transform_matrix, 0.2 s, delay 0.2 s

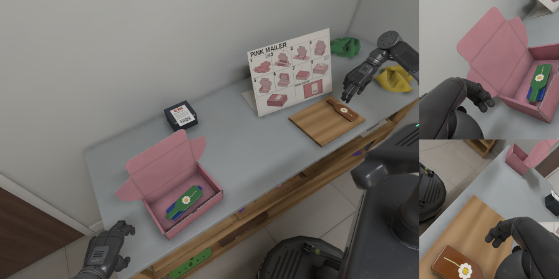R 216 -645 867, 0 0 -100, 44 90 0, 66, tips 15 6 124, 24 88 125, 6 87 125, -10 40 66, -21 39 60. L 584 306 942, 15 -21 -97, -55 79 -26, 50, tips 15 -15 124, 23 -79 125, 7 -79 125, -10 -40 66, -21 -39 59. Base. Camera 283 287 1561, 39 -49 -78, -84 -54 -8
right matrix: -0.896 0.443 0.001 0.216 0.443 0.896 0.002 -0.645 0.000 0.002 -1.000 0.867; gripper: 0.066; thumb: 0.015 0.006 0.124; index: 0.024 0.088 0.125; middle: 0.006 0.087 0.125; ring: -0.010 0.040 0.066; little: -0.021 0.039 0.060
left matrix: -0.820 -0.552 0.151 0.584 -0.572 0.793 -0.210 0.306 -0.004 -0.258 -0.966 0.942; gripper: 0.050; thumb: 0.015 -0.015 0.124; index: 0.023 -0.079 0.125; middle: 0.007 -0.079 0.125; ring: -0.010 -0.040 0.066; little: -0.021 -0.039 0.059
base: 0.000 0.000 0.000

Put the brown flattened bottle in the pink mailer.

right matrix: -0.896 0.443 0.000 0.217 0.443 0.896 0.002 -0.644 0.000 0.002 -1.000 0.853; gripper: 0.067; little: -0.022 0.039 0.059
left matrix: -0.820 -0.552 0.151 0.584 -0.572 0.793 -0.211 0.306 -0.003 -0.259 -0.966 0.942; gripper: 0.049; index: 0.023 -0.078 0.125
